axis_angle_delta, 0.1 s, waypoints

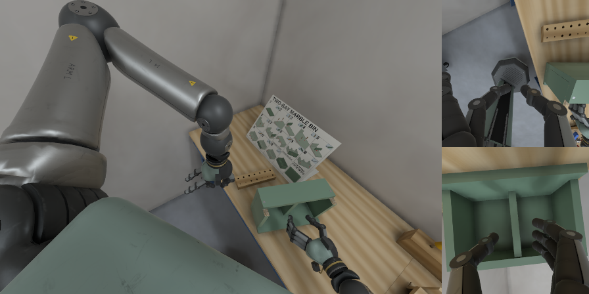R 410 -163 123, 72 57 -39, -61 79 3, 58, tips 0 -39 145, 23 37 147, 0 37 147, -23 37 147. L 351 155 259, 0 1 -100, 50 -86 -1, 16, tips 0 18 145, 23 -103 129, 0 -16 147, -23 -102 129. Base. Camera 124 32 776, 57 28 -77, 43 -90 0

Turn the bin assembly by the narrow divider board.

right position: 0.8 1.9 -0.8; rotation: 0.82 -0.58 0.00 1.1; gripper: 5.8; thumb: 0.0 0.0 0.0; index: 0.0 0.0 0.0; middle: 0.0 0.0 0.0; ring: 0.0 0.0 0.0
left position: 0.0 0.0 0.0; rotation: -0.39 -0.21 -0.89 0.6; gripper: 1.6; thumb: 0.0 0.0 0.0; index: 0.0 0.0 0.1; middle: 0.0 0.0 0.0; ring: 0.0 0.1 0.0
base: 0.0 0.0 0.0
